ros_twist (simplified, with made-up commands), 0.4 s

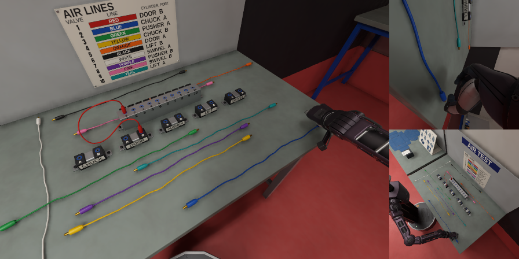R 584 -460 35, 33 -61 -72, 88 47 0, 15, tips 14 20 91, 14 59 91, 6 36 62, -8 34 55, -18 33 50. Base. Head 0 50. Camera 128 -3 533, 64 0 -77, 0 -100 0

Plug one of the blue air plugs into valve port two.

twist: {linear: {x: 0.019, y: -0.037, z: -0.038}, angular: {x: 0.00, y: 0.00, z: 0.00}}
gripper: {position: 0.015}
thumb: {thumb_x: 0.000, thumb_y: 0.000, thumb_z: 0.000}
index: {index_x: 0.000, index_y: 0.000, index_z: 0.000}
middle: {middle_x: 0.000, middle_y: 0.000, middle_z: 0.000}
ring: {ring_x: 0.000, ring_y: 0.000, ring_z: 0.000}
little: {little_x: 0.000, little_y: 0.000, little_z: 0.000}
cmd_vel: {linear: {x: 0.000, y: 0.000}, angular: {z: 0.000}}
head: {pan: 0.00, tilt: 0.00}
